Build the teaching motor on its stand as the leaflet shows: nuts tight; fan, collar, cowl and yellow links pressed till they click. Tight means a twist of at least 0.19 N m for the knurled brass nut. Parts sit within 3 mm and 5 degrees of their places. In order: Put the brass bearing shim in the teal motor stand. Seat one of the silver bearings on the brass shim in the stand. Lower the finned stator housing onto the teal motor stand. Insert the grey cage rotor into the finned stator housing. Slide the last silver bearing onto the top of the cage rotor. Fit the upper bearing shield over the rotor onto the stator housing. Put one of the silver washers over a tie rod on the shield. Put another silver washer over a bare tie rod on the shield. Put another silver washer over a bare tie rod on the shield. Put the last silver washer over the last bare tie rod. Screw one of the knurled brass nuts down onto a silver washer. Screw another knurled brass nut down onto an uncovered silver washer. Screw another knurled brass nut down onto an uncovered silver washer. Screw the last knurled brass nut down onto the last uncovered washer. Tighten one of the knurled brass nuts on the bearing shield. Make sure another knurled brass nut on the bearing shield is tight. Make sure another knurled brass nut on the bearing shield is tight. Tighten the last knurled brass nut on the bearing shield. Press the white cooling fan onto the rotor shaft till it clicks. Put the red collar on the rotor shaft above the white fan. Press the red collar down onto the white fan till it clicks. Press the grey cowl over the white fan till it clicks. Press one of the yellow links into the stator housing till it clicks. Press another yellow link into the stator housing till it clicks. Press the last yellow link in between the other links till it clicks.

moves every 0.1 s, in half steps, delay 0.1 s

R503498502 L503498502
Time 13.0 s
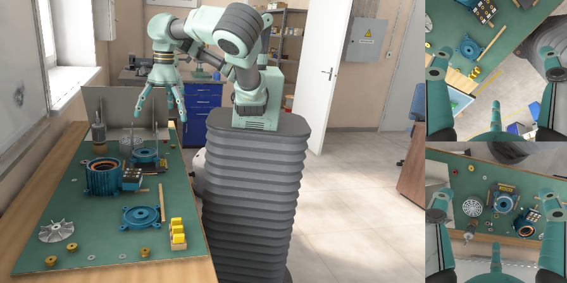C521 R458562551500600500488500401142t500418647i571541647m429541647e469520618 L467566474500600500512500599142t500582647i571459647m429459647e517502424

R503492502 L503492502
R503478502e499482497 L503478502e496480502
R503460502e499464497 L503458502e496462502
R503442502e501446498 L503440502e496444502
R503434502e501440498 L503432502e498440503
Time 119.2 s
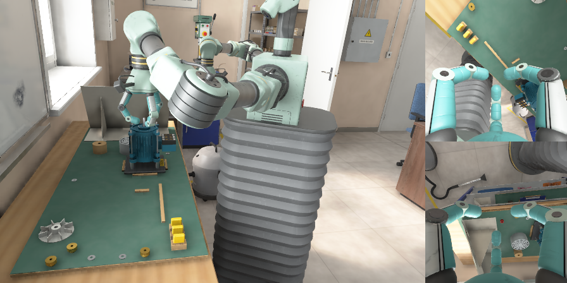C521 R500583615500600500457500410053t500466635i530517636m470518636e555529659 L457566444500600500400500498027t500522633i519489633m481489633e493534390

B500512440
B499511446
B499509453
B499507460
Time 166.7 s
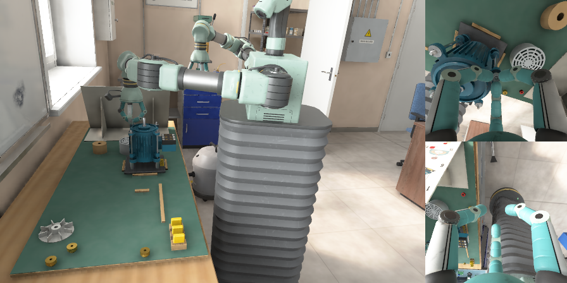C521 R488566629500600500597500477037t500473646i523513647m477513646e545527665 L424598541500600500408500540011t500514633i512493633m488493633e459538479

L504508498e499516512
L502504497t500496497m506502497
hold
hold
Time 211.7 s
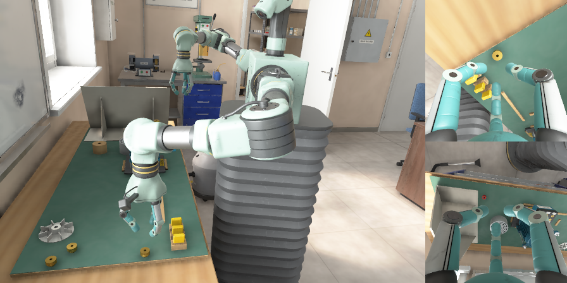C521 R472573595500600499482499402031t500477647i520512646m480512647e511516651 L467622404501600500403501477037t500526646i523487647m477487647e530543378

R561472623500494500500 L498524492499482502500
R559472620502494501500
R555474615502494501500
R548476597503494499500
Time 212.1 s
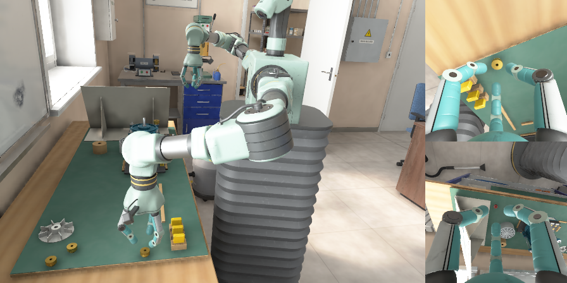C521 R482569615499600499486499401031t500477647i520512646m480512647e532521661 L467627402500600500406500467037t500526646i523487647m477487647e529545378

R538482579501494498500
R525486553
R513492528
hold
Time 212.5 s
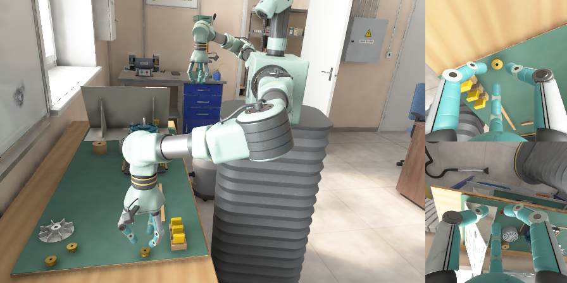C521 R488566628500600499489499401031t500477647i520512646m480512647e544527665 L467627402500600500406500467037t500526646i523487647m477487647e529545378

L503498499
hold
hold
hold
L502520501
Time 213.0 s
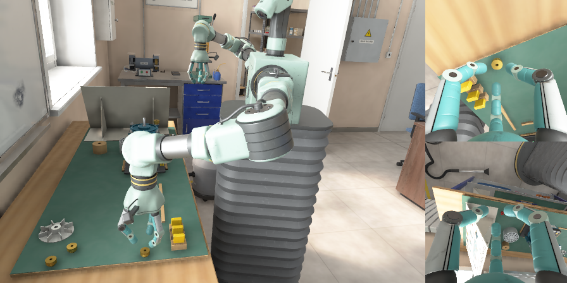C521 R488566629500600499489499401031t500477647i520512646m480512647e545527665 L467627402500600500406500467037t500526646i523487647m477487647e529545378

L499540502
L499556502e472506505
L500552500e474504507
L503534499
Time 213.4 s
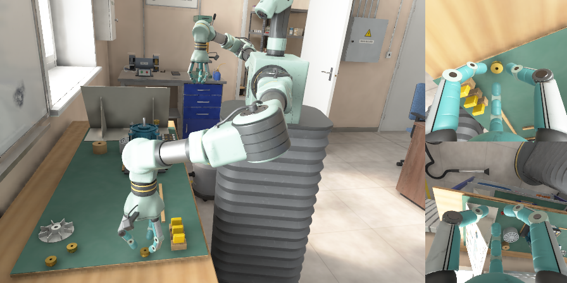C521 R488566629500600500489500401031t500477647i520512646m480512647e545527665 L467634402500600500406500467037t500526646i523487647m477487647e526545379

R504498501
hold
Lt500496500i496502500m504502500
L502498501t500489500i491506500m510505500
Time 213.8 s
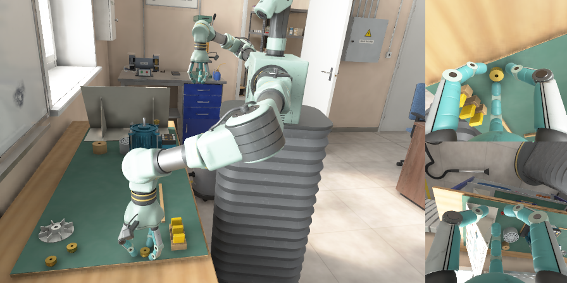C521 R488566629500600500489500401031t500477647i520512646m480512647e545527665 L467637402500600500406500467037t500526646i523487647m477487647e525546379

Lt500497499i496503498m505503498
Lt500498500i498501500m503502500
Lt500499500i499501500m502501499
Lt500494499i493504498m507504498
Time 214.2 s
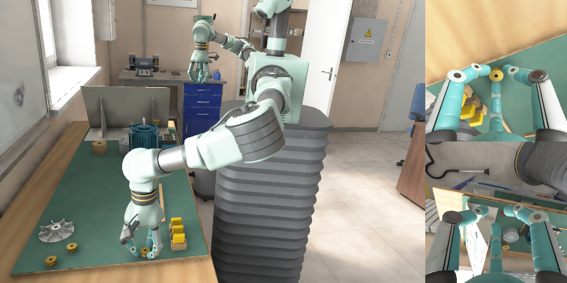C521 R488566629500600500489500401031t500477647i520512646m480512647e545527665 L467637402500600500406500467024t500521646i517490646m483490646e525546379

Lt500490496i488507494m512507494
Lt500493497i491505495m510506495
hold
Li491505496
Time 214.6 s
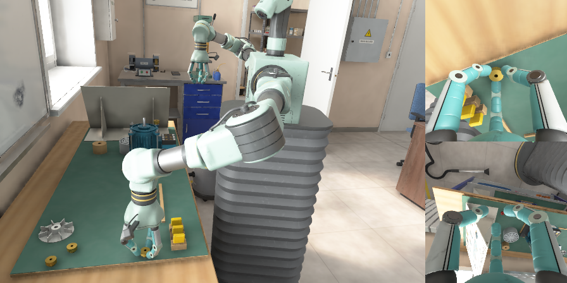C521 R488566629500600500489500401031t500477647i520512646m480512647e545527665 L467637402500600500406500467019t500518646i516491646m485491646e525546379

Lt500493497
hold
Lm510505495
Li490505495
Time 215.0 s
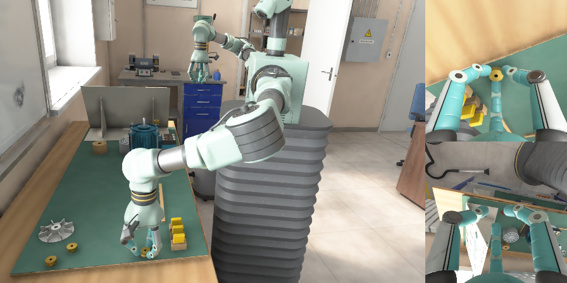C521 R488566629500600500489500401031t500477647i520512646m480512647e545527665 L467637402500600500406500467019t500518646i516491646m485491646e525546379

L502494501t500492497i489506495m510506495
L502478504500496500500
L498460513500490500500m511506495
L490444539500474500500t500492496m511506494
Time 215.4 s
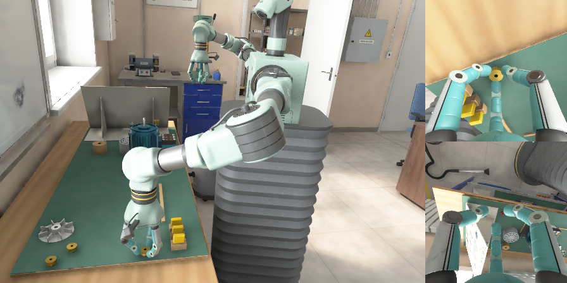C521 R488566629500600500489500401031t500477647i520512646m480512647e545527665 L467636403500600500406500466019t500518646i515491646m485492646e525546379

L477440569500462500500i489506494
L470440598500452500500t500491496i488507494
L464444611500448500500m512507494
L463448620500448500500
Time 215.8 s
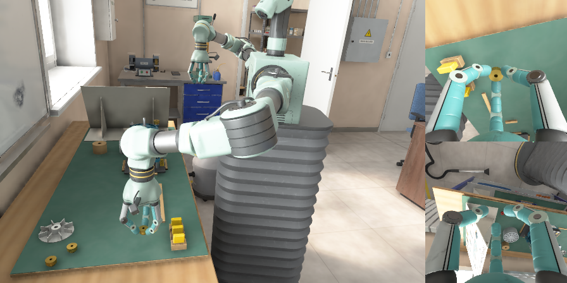C521 R488566628500600500489500401031t500477647i520512646m480512647e545527665 L463626414500600500416500446019t500518646i516491646m485492646e521544380

L463450620500448500500
L463452622502448501500
L464452621502448501500e403486551
L464452621502448501500
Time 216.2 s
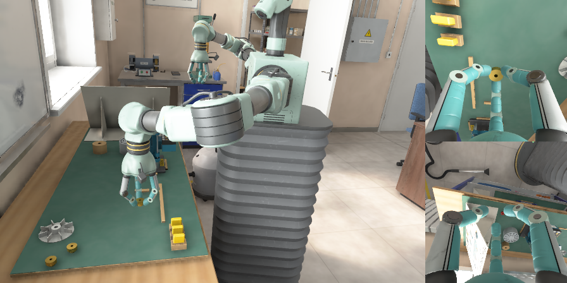C521 R488566629500600500489500401031t500477647i520512646m480512647e545527665 L456618435500600500436500423019t500518646i516492646m486492646e507543386

L463450620500448500500
L462452621501448498500
L463452622501448498500
L464452621502448501500
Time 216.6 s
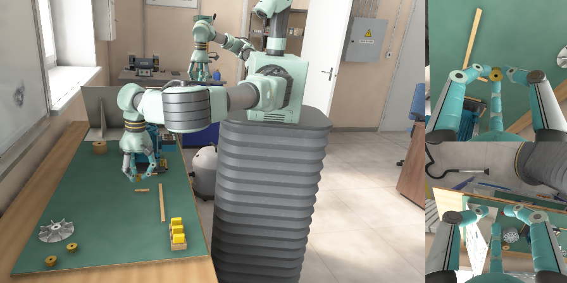C521 R488566629500600500489500401031t500477647i520512646m480512647e545527665 L449610455500600500462500407019t500518646i516492646m486492646e491540397

L464452621502448501500
L464452618502448501500
L463452620502448501500
L463452620500448500500
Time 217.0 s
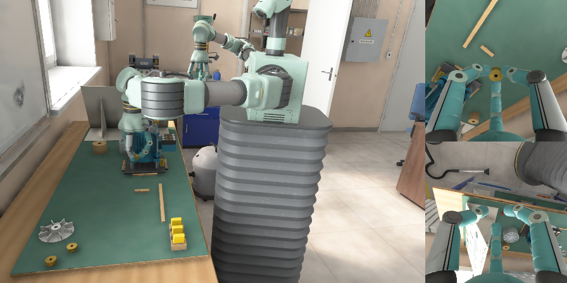C521 R488566629500600499489499401031t500477647i520512646m480512647e545527665 L442602478500600500496500400019t500518646i516492646m486492646e474539416

L463452620500448500500e437476615
L463452620500448500500e444476619
L464454618502448501500
L467458613502448501500
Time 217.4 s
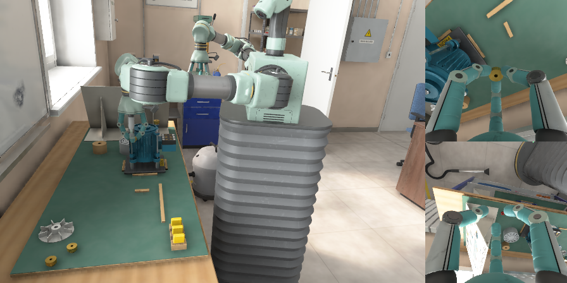C521 R488566629500600499489499401031t500477647i520512646m480512647e545527665 L435594499501600500526499404019t500518646i516492646m486492646e464535435

L470466602502448501500
L475480584502448501500
L480496561502452501500
L489504534502466501500
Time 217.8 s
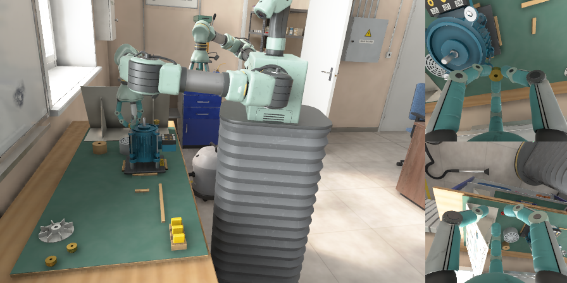C521 R488566629500600499489499401031t500477647i520512646m480512647e545527665 L430590514501600500551500414019t500518646i516492646m486492646e460534449

L497502512
hold
hold
L504498498500500500500
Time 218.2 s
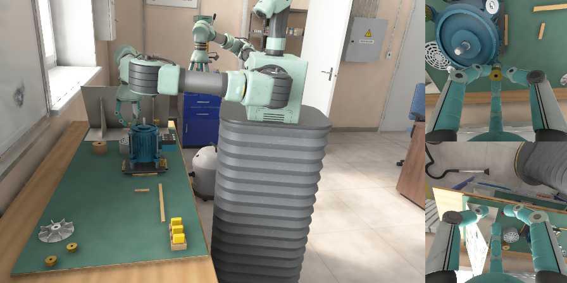C521 R488566629500600499489499401031t500477647i520512646m480512647e545527665 L429591517500600500561500421019t500518646i516492646m486492646e459535453

hold
L502502497
L501506496
L502510494
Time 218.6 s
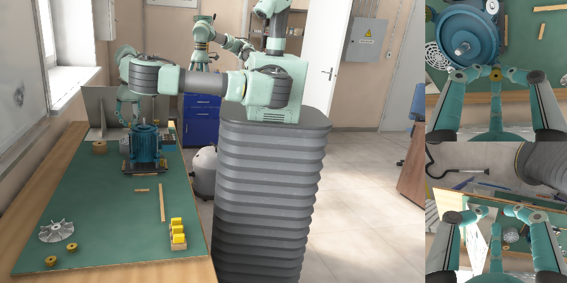C521 R488566629500600499489499401031t500477647i520512646m480512647e545527665 L429591517500600500561500421019t500518646i516492646m486492646e459535453

L502510497
L502510497
L504510498
L504510498
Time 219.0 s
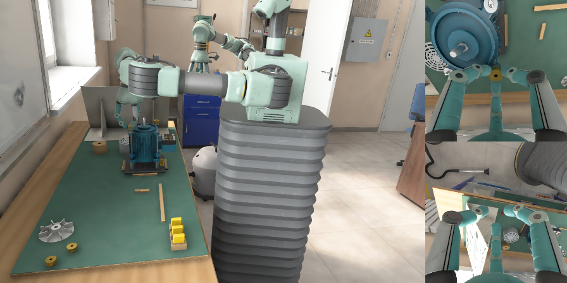C521 R488566629500600499489499401031t500477647i520512646m480512647e545527665 L429594517500600500561500421019t500518646i516492646m486492646e459537453

L504510498
hold
hold
hold
L504498498t500491496m513506494
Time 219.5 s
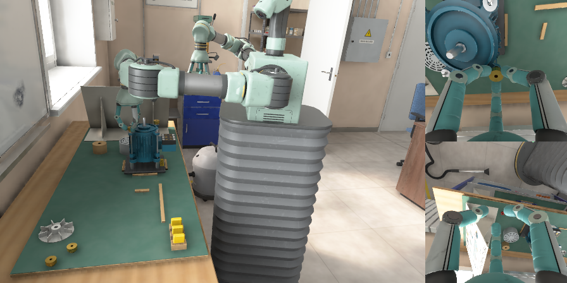C521 R488566629500600499489499401031t500477647i520512646m480512647e545527665 L429595517500600500561500421019t500517646i515491646m485492646e459537453

hold
hold
hold
L502498497
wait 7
L504500498500514500500
L504502501499536502500
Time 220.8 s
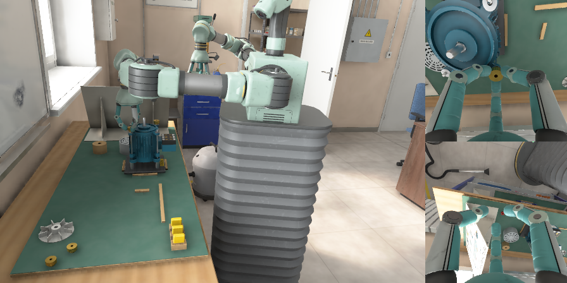C521 R488566629500600499489499401031t500477647i520512646m480512647e545527665 L429595517500600500561500420019t500517646i515491646m485491646e459537453

L504502501499574502500
L504502501500610500500
L504502498500634500500
L504502498500642500500
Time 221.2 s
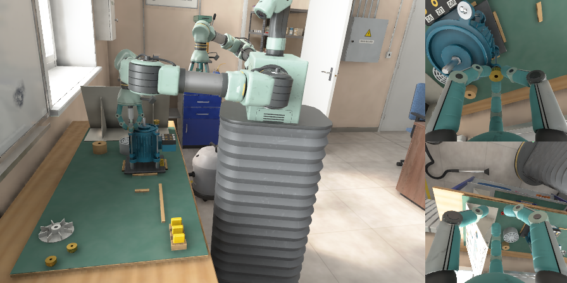C521 R488566629500600499489499401031t500477647i520512646m480512647e545527665 L429595517500600500510500401019t500517646i515491646m485492646e460534453

L504500498500644500500i489509494m514505493
L504502498500644500500
L504502498500646500500
L504500498500646500500
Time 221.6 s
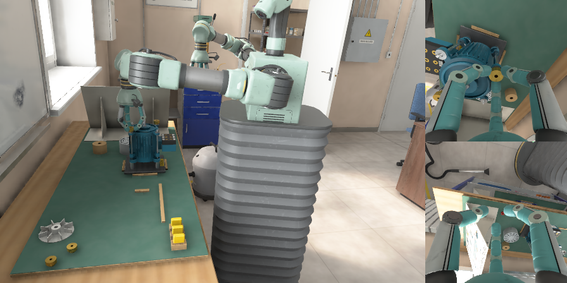C521 R488566629500600499489499401031t500477647i520512646m480512647e545527665 L429595517500600500441500419018t500517646i515492646m485491646e460531453

L504500498500646500500
L502500497500646500500
L502500497500646500500
L502500497500646500500
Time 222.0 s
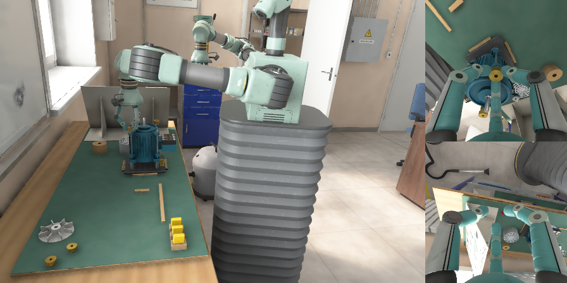C521 R488566629500600499489499401031t500477647i520512646m480512647e545527665 L429595517500600500400500491018t500517646i515492646m486491646e460527454

L502500497500644500500
L501500498500644500500
L501500498502644501500
L501500498502644501500
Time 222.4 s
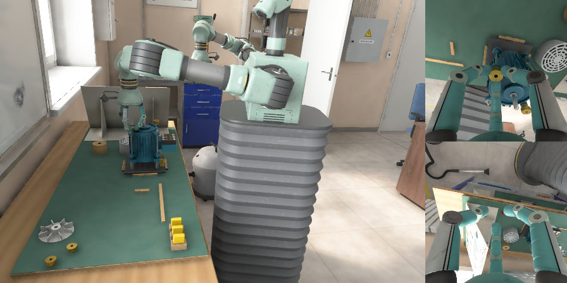C521 R488566629500600499489499401031t500477647i520512646m480512647e545527665 L429595517501600500427501568019t500517646i515492646m486491646e461524455

L501500498502646501500
L501500498500646500500
L501500498499646502500i488508493m512507493
L501500498500644500500
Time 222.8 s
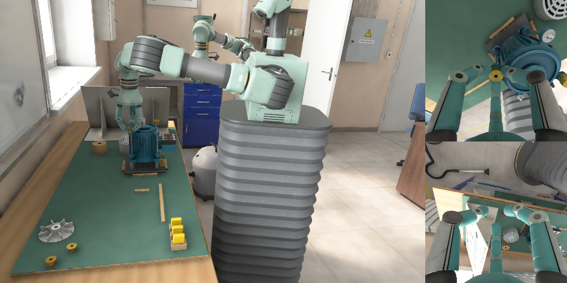C521 R488566629500600499489499401031t500477647i520512646m480512647e545527665 L429595517500600500513500599019t500517646i515491646m486491646e461521456

L503500499500644500500
L503500499500644500500
L503500499500646500500
L503500499500646500500
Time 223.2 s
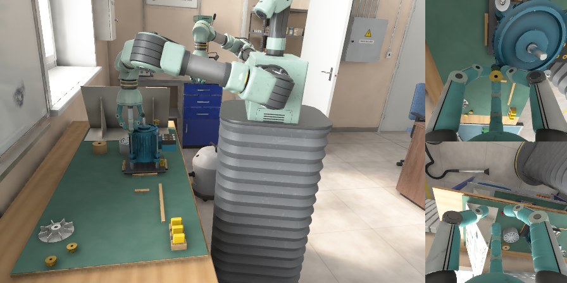C521 R488566629500600499489499401031t500477647i520512646m480512647e545527665 L429595517500600500576500565018t500517646i515491646m485492646e462520456

L503500499500646500500
L503500499500640500500t500493497i492506495m510504495
L503500499500614500500t500498499i497502499m504502499
L503500499500578500500t500501500i501500500m499500500
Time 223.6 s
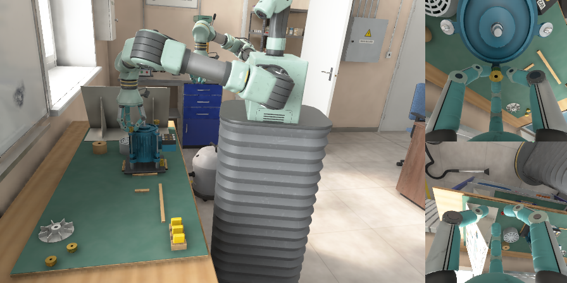C521 R488566629500600499489499401031t500477647i520512646m480512647e545527665 L429595517500600500599500487019t500517646i515491646m485491646e462518457

L503500499500528500500t500502500i502499500m498499500
L503500499500484500500t500503500i503499500m498498500
L503498499500432500500t500503500i503499500m498498500
L503498499500392500500t500502500
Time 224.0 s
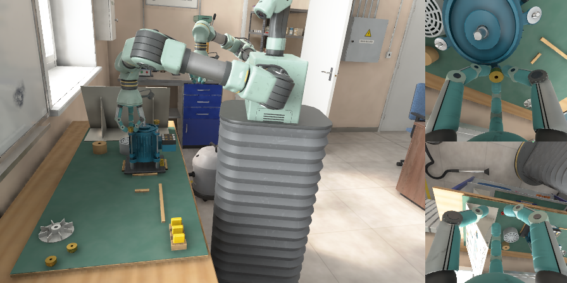C521 R488566629500600499489499401031t500477647i520512646m480512647e545527665 L429595517500600500598500478026t500521646i518489646m482490646e462518457

L504496498502364501500
L504498498502356501500t500501500i502499500m499499500
L502496497502354501500t500502500m499499500
L502498497500354500500t500502501i501499501
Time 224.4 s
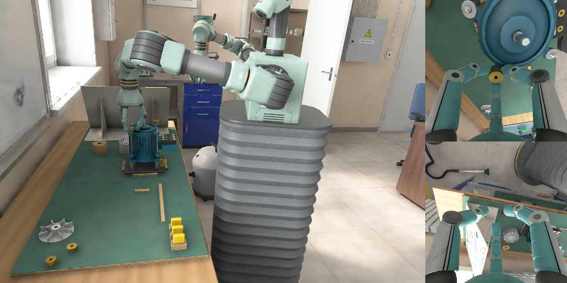C521 R488566629500600499489499401031t500477647i520512646m480512647e545527665 L429595517500600500583500555029t500523646i520488646m481489646e462519456

L502498497500354500500i501500501
L502498497500354500500m499499500
L504498498500354500500e497518498
L502498497500354500500
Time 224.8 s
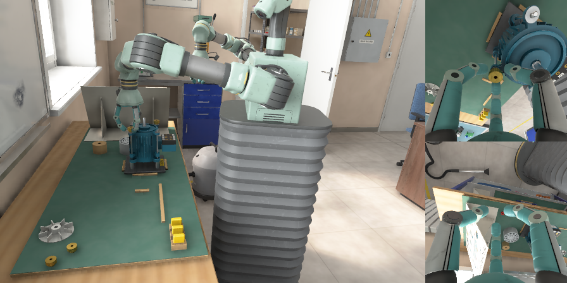C521 R488566629500600499489499401031t500477647i520512646m480512647e545527665 L429595517500600500512500599032t500524647i521488647m480488646e461521456

L502498497500354500500
L502498497500352500500
L501498498499352502500
L503498499499354502500
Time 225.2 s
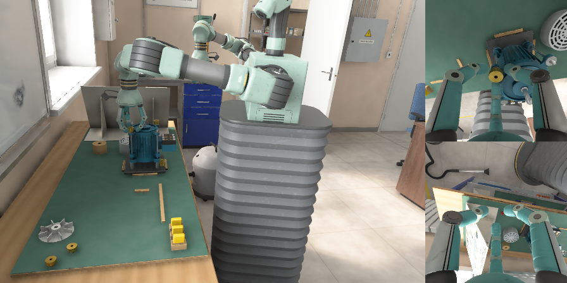C521 R488566629500600499489499401031t500477647i520512646m480512647e545527665 L429595517501600500433500574032t500524647i521488647m479488646e461524455

L503498499500354500500
L504496498502354501500
L502496497502354501500
L502498497500354500500e496528499
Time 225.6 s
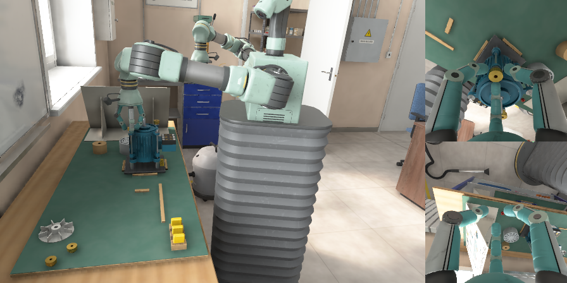C521 R488566629500600499489499401031t500477647i520512646m480512647e545527665 L429595517500600500400500497032t500524647i521488647m480488646e460526454

L504498498500354500500
L504498498500354500500
L504498498500354500500
L502498497500354500500
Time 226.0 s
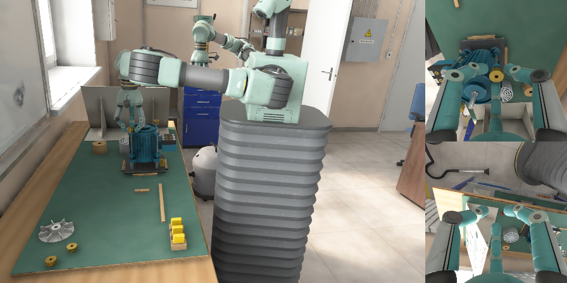C521 R488566629500600499489499401031t500477647i520512646m480512647e545527665 L429595517500600500429500430032t500524647i521488647m480488646e460529454

L501498498500354500500
L501498498500354500500
L501498498500354500500
L504498498500358500500t500495500i496502500m503502501
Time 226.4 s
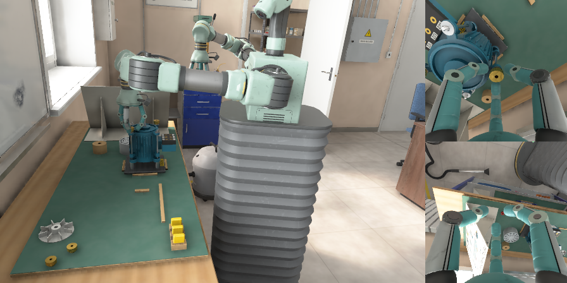C521 R488566629500600499489499401031t500477647i520512646m480512647e545527665 L429595517500600500506500400032t500524647i521488647m480488646e460533453

L502498497500386500500i495502500
L502498497500418500500t500494500i495502500m504503500
L502498497500456500500t500495500i495502500m505503500
Lt500497498i497502498m504502498
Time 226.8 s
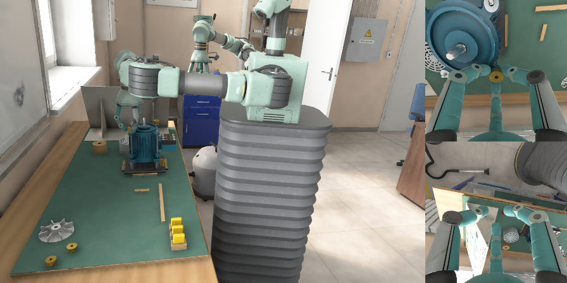C521 R488566629500600499489499401031t500477647i520512646m480512647e545527665 L429595517500600500567499426022t500519647i516491647m483490647e459537453

Lt500494497i492505496m508505496
Lt500490495i487507493m512508493
Lt500489495i487507493
hold
hold
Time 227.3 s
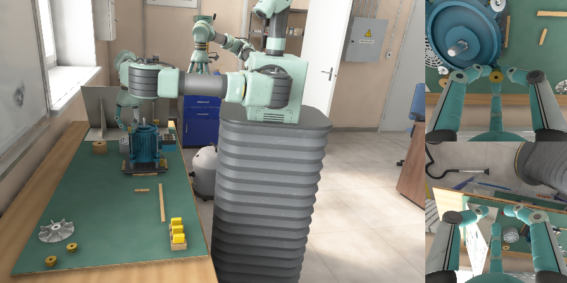C521 R488566629500600499489499401031t500477647i520512646m480512647e545527665 L429595517501600500568499427019t500518646i515492646m485491646e459538453

L503496499502516501500
L503496499502536501500
L503496499500576500500
L503496499500610500500
L503496499500634500500t500492496i492507495m511503495
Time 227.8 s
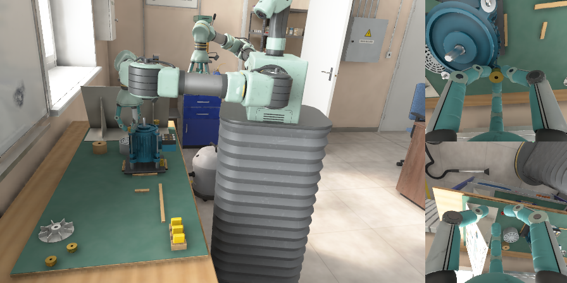C521 R488566629500600499489499401031t500477647i520512646m480512647e545527665 L429595517500600500554500416019t500518646i514490646m484493646e459537453

L503496499502644501500t500493497i494507496m510501496
L504496498500646500500t500492496i492507495m511502495
L504496498500646500500t500490495i490508494m512503494
L504496498500646500500m513504494
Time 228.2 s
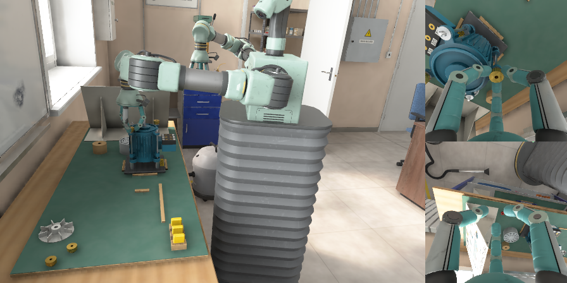C521 R488566629500600499489499401031t500477647i520512646m480512647e545527665 L429595517500600500466500406019t500518646i515491646m484492646e460531454

L503496499500646500500
L503494499500648500500
L504494498500648500500
L504496498500646500500
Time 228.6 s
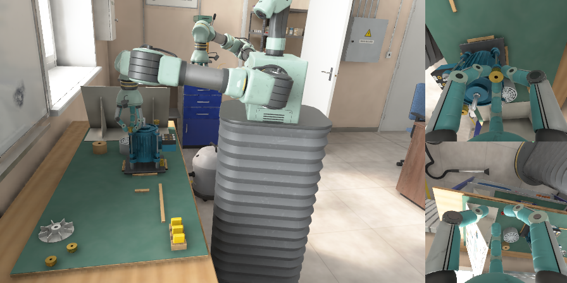C521 R488566629500600499489499401031t500477647i520512646m480512647e545527665 L429595517500600500407500464019t500518646i515491646m485492646e460527454

L504494498500646500500
L504496498500646500500
L504494498500646500500
L503494499500646500500i488509493
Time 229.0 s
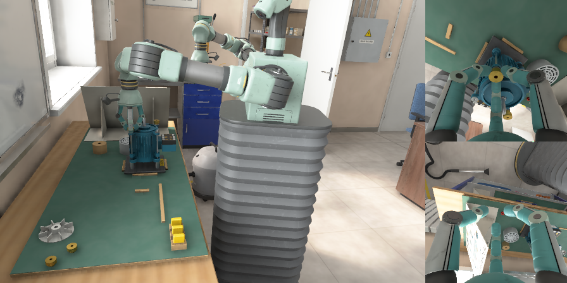C521 R488566629500600499489499401031t500477647i520512646m480512647e545527665 L429596517500600499412500548019t500518646i515491646m485492646e461524455

L503494499500646500500
L501496498501646498500
L502494497501646498500
L501494498502648501500
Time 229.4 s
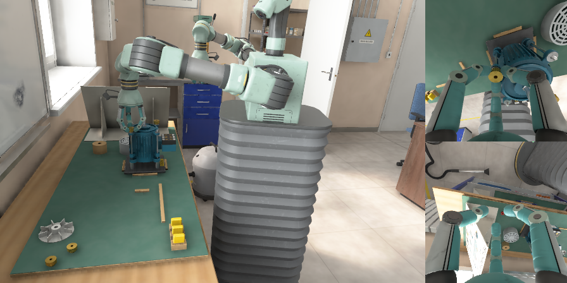C521 R488566629500600499489499401031t500477647i520512646m480512647e545527665 L429596517500600499478501598019t500517646i515491646m485491646e461522456

L503494499502648501500
L503494499502648501500
L503494499500646500500
L503494499500646500500
